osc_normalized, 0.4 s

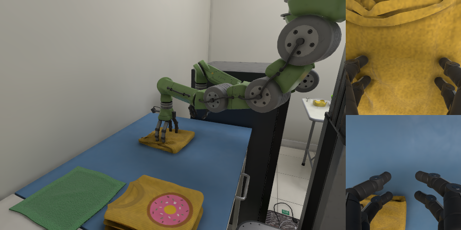R 500 -186 95, 0 0 -100, -100 0 0, 37, tips 19 -26 146, 18 27 147, -18 26 147, -18 -26 147. L 615 -13 29, 0 1 -100, -8 -100 0, 111, tips 18 64 147, 18 -63 147, -18 -63 147, -18 63 147. Base. Camera 182 823 488, 40 -85 -35, -90 -43 -1

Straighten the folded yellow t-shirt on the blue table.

[0.000, 0.000, 0.000, 0.000, 0.000, 0.000, 0.42, 0.000, 0.000, 0.000, 0.000, 0.000, 0.000, 0.000, 0.000, 0.000, 0.000, 0.000, 0.000, 0.003, 0.003, -0.006, 0.000, 0.000, 0.000, -0.79, 0.000, 0.000, 0.000, 0.000, 0.000, 0.000, 0.000, -0.008, 0.002, 0.000, 0.006, -0.001, 0.000, 0.000, 0.000]
